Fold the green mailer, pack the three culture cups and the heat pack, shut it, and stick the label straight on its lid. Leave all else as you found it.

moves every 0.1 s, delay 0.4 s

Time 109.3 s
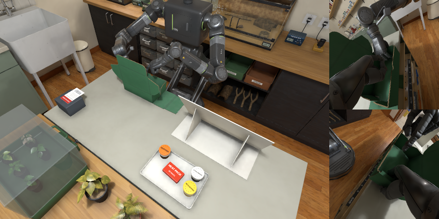C548 R451708507485599508583517447004t517541622i521560624m504560624r488560620l473565609e428673587 L491687492494600499599506491000t532422594i529390621m505460564r490463558l478462555e584678484

L499539493499503497500
R498510503499500500500 L499532496499502498500
R498510503496500498500 L499525498
R497510504491500495500 L499517500
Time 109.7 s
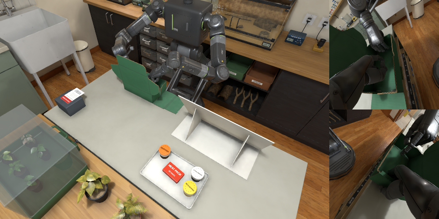C548 R451708507486599509583517447005t516540622i521559623m504560624r488559620l473564609e428673587 L493697483502600500597498477000t532422594i529390621m505460564r490463558l478462555e586676482

R497510505487500494500 L499511501
R497510505485500494500 L500508501500500500500
R497510505486500496500
R498510504486499497500
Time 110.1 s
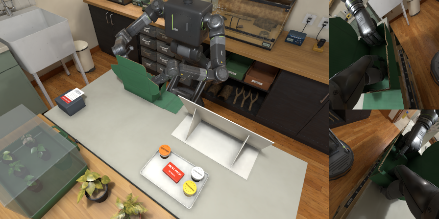C548 R451708507489599502584511447004t516540622i521559623m504560624r488559620l473564609e428674590 L493709482504600499597496475000t532422594i529390621m505460564r490463558l478462555e587680485

R498510504486499499500 Li500500501
R498511504486498500500
R499511503488498502500
R499512502492499502500
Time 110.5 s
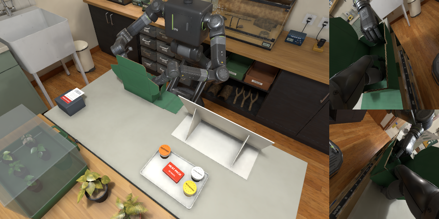C548 R451708507495598482584494446004t515541622i520560624m504561624r488561621l473564609e428678601 L493710482502600500597498475000t532422594i529390621m505460564r490463558l478462555e588681485

R499513502495499502500 Li501499499
R499514501
R499516501498499502500
R499518502 Li501500500
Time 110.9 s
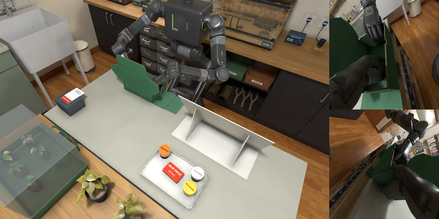C548 R451708508495594466585486450004t515542622i520560624m504561624r488561621l473564609e429681608 L493710482501600500597499475000t532422594i528390622m505460564r490463558l478462555e588681485

R499519502499500503500 Li500501500
R499520502
R499520502499499502500 Li500501501
Li501502501
